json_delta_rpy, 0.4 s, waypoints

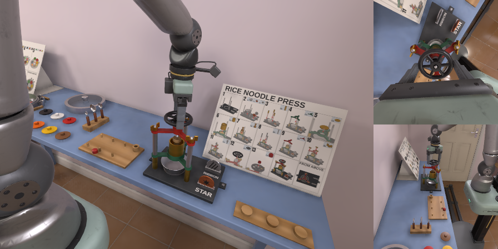R 404 -118 221, 0 1 -100, -85 -53 0, 89. Base. Camera -44 -321 490, 80 31 -51, 41 -91 9

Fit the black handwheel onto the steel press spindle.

{"arm": {"position": {"x": 0.3, "y": 0.0, "z": -5.8}, "rotation": {"roll": -0.4, "pitch": 0.3, "yaw": 0.0}, "grip": 0.93}, "base": {"forward": 0.0, "left": 0.2, "turn_left": 0.0}}
